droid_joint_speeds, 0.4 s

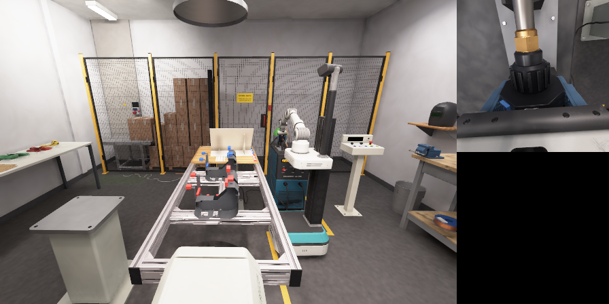R joints 93 63 57 -1 56 -1, 14 -727 60, -2 -7 -100, 100 -3 -2, 78. Torso joints 605. Base. Camera 734 1636 638, -2 -96 -30, -100 2 0

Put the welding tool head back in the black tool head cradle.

[0.01, 0.01, 0.01, 0.03, -0.02, -0.03, 0.38, 0.000, 0.000, 0.000, 0.000]
